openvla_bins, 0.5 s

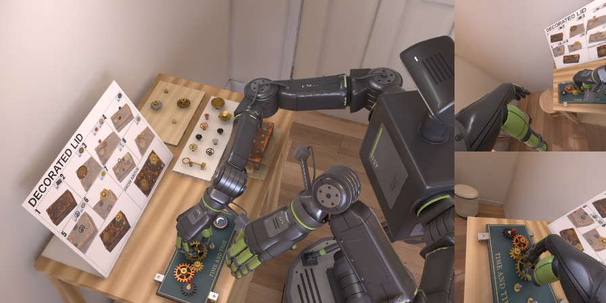R -79 250 1228, 2 70 71, -89 34 -31, 7, tips 15 35 124, 24 54 125, 6 60 126, -10 43 56, -22 42 51. L 66 189 904, 0 63 78, 97 -18 15, 96, tips 15 12 123, 21 -106 124, 4 -106 125, -13 -107 122, -28 -104 102. Base. Camera 1148, 1 -63 -78

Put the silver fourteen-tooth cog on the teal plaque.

127 111 111 128 129 129 85 128 120 128 128 141 128 128 137 128 128 127 134 127 127 132 128 128 128 128 128 128 255 128 128 128 128 128 128 128 128 128 128 128 128 128 128 128 128 128 128
